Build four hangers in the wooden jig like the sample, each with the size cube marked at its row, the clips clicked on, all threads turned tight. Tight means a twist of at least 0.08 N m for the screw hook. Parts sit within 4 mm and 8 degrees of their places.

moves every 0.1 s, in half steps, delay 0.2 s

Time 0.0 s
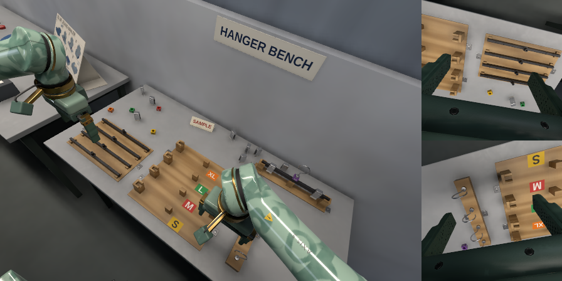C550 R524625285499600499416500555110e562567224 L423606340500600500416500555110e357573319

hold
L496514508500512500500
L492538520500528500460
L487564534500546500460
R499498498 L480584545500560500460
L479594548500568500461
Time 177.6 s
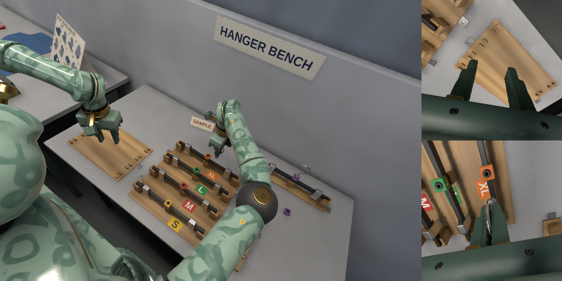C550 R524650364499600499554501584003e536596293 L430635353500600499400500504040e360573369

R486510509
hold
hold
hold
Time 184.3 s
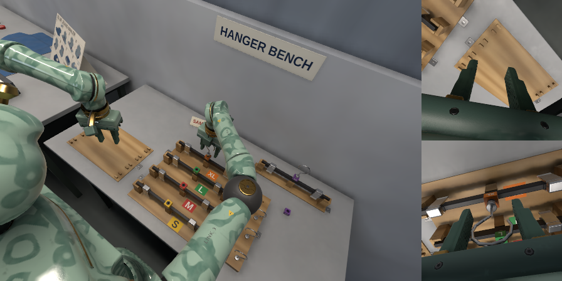C550 R520657367499600500594500466056e533599296 L430634353500600499400500504040e360573369

R500498500500396500460
R500498500500478500460
R499500498500570500460
R499500498500612500479e502520499
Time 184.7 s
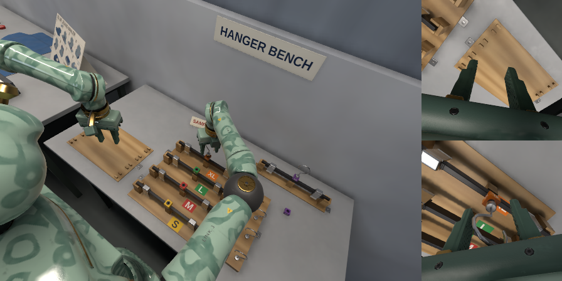C550 R520657367499600500597501524021e532597296 L430634353500600499400500504040e360573369

R499500498500620500500
R500500500500620500500
R499500498502620499500
R499500498502620499500
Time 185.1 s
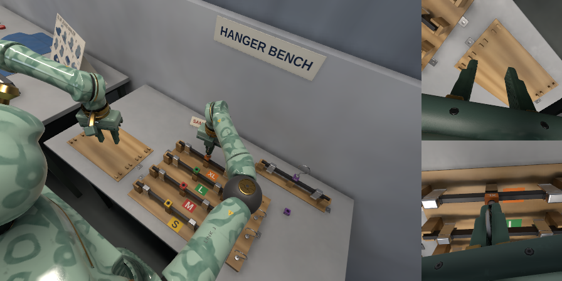C550 R520657367499600499581500442003e532600296 L430634353500600499400500504040e360573369

R499500498500620500500
R498500501498620501500
R498500501500620500500
R497502499499618498500
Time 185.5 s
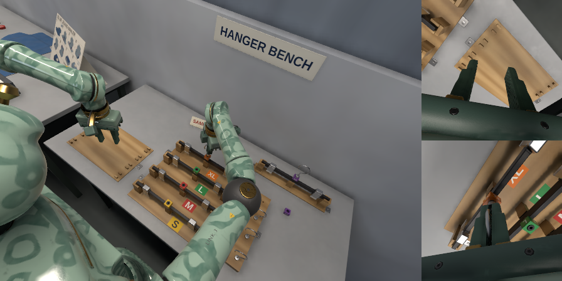C550 R520657367499600500505500400003e532603296 L430634353500600499400500504040e360573369

R498502501499602498540
R498500501500520500540e496510501
R498500501500432500540
R500498500499388498513
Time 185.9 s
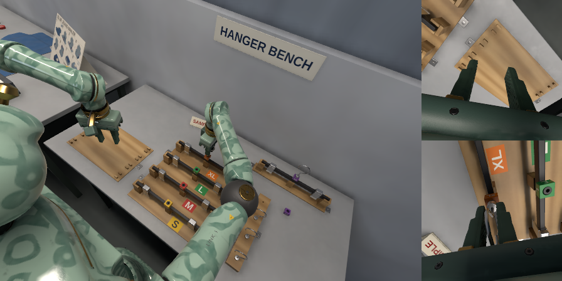C550 R520657367499600499449499414043e532606296 L430635353500600499400500504040e359573369

R502498499499380498500
R499498498500380500500
R499498498500388500500
R499498498500430500500
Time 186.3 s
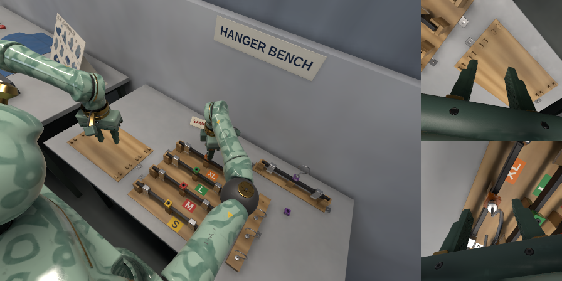C550 R520657367500600499532499405056e532602296 L430635353500600499400500504040e359573369

hold
hold
R502500499500500500500
hold
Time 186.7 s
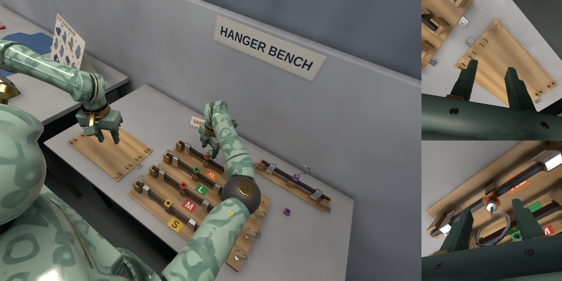C550 R519657367500600499559500419056e532601296 L430635353500600499400500504040e360573369

hold
R497498499500452500500
R497498499500402500500
R499498498500382500500
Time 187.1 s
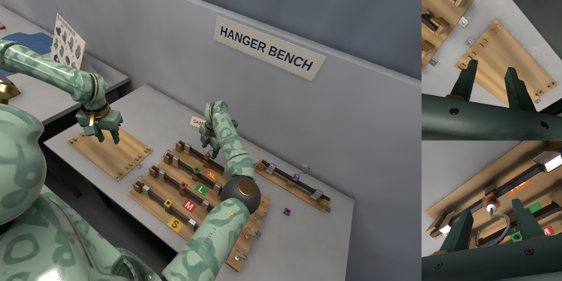C550 R520657367500600499570500429056e532600296 L430635353500600499400500504040e360573369

R499498498500380500500
R500498500500380500500
R500498500500396500460
R500498500501480502460e502506499
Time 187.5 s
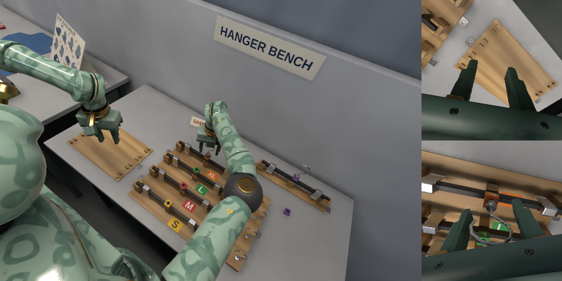C550 R519657367500600500600500509056e532597296 L430634353500600499400500504040e360573369

R499500498501570502460
R499502498500612500482
R500500500500620500500
R500500500500620500500
